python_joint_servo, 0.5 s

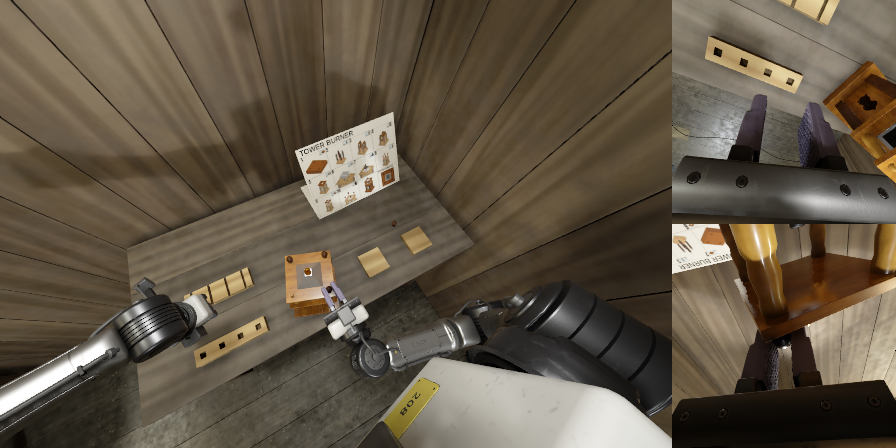R joints -12 24 -60 130 -83 -73 -104, 302 -99 1065, 99 -16 -2, 16 99 1, 15. L joints 100 39 -123 124 68 -63 90, 441 166 1093, 21 0 -98, -1 -100 0, 32. Torso joints 516. Base. Head -40 63. Camera 208 -41 1645, 35 -29 -89, -65 -76 0
right.servo_j([-0.203, 0.414, -1.048, 2.260, -1.456, -1.275, -1.810])
right.gripper.move(0.015)
left.servo_j([1.751, 0.685, -2.152, 2.160, 1.186, -1.095, 1.566])
left.gripper.move(0.032)
torso.move(0.516)
base.move(0.000, 0.000, 0.000)
head.move(-0.701, 1.098)

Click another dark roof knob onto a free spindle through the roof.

right.servo_j([-0.203, 0.412, -1.048, 2.260, -1.455, -1.275, -1.812])
right.gripper.move(0.030)
head.move(-0.700, 1.098)
